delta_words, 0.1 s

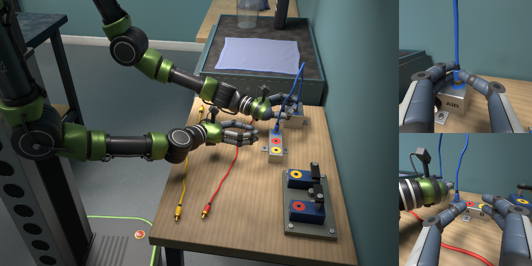R 143 608 816, 99 5 14, 15 -13 -98, 27, tips 0 -6 144, 12 38 147, -12 38 147. L 306 607 927, 99 5 9, 9 12 -99, 3, tips 0 -5 137, 12 -25 147, -12 -25 148. Base. Camera 688, -1 61 80, 100 1 0

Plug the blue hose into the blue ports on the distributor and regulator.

R right 1 tipaway 0 close 1t500500500i500501499m500500500 L left 2 down 17 away 1 tipleft 1 close 3t500480485i500533485m500534484
